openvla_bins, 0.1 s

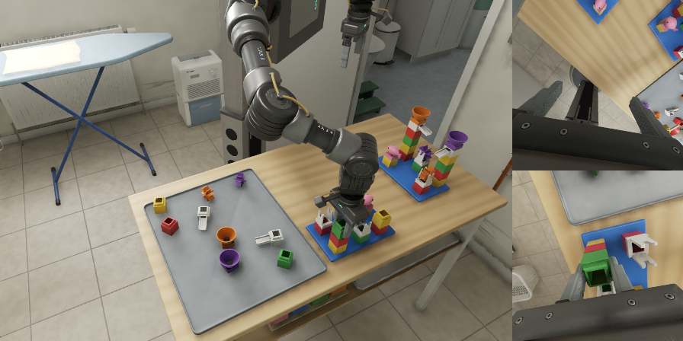R 247 166 1062, 0 74 67, -44 -60 66, 37. L 311 -375 1207, 0 74 68, -53 57 -63, 110. Base. Camera 953, 1 -74 -68

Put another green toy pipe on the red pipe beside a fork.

128 128 129 128 128 128 66 128 128 128 128 128 128 255 128 128 128
